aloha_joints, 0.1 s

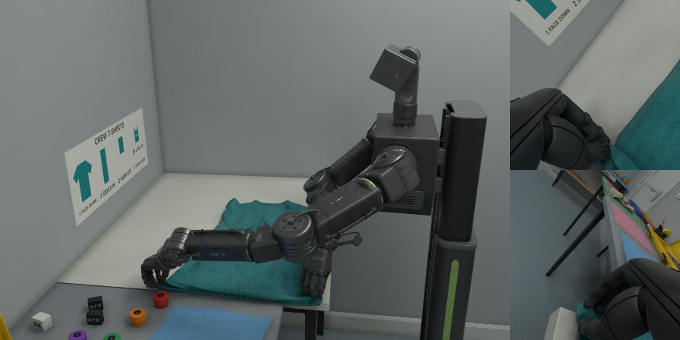R joints 52 -18 -93 92 30 -63 35, 242 312 23, 3 11 -99, 23 97 12, 13, tips 13 28 104, 18 52 106, 4 54 106, -12 55 104, -25 57 93. L joints 63 44 -65 51 94 -40 -32, 683 354 22, 13 -6 -99, -90 40 -15, 0, tips 12 -32 104, 18 -41 105, 3 -40 106, -11 -38 102, -23 -40 92. Torso joints 653. Base. Camera 105 1427 775, 25 -91 -34, -97 -25 -3
[1.095, 0.776, -1.141, 0.896, 1.648, -0.700, -0.552, 0.00, 0.012, -0.032, 0.104, 0.018, -0.041, 0.105, 0.003, -0.040, 0.106, -0.011, -0.038, 0.102, -0.023, -0.040, 0.092, 0.899, -0.308, -1.623, 1.611, 0.517, -1.092, 0.612, 0.16, 0.013, 0.028, 0.104, 0.018, 0.052, 0.106, 0.004, 0.054, 0.106, -0.012, 0.055, 0.104, -0.025, 0.057, 0.093, 0.653, 0.000, 0.000, 0.000]

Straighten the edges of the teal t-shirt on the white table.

[1.094, 0.775, -1.140, 0.893, 1.649, -0.699, -0.555, 0.00, 0.017, -0.064, 0.086, 0.016, -0.023, 0.096, 0.005, -0.028, 0.100, -0.011, -0.038, 0.102, -0.023, -0.040, 0.092, 0.922, -0.317, -1.637, 1.597, 0.537, -1.072, 0.620, 0.48, 0.013, 0.013, 0.104, 0.018, 0.064, 0.105, 0.003, 0.063, 0.105, -0.011, 0.062, 0.103, -0.023, 0.064, 0.092, 0.654, 0.000, 0.000, 0.000]
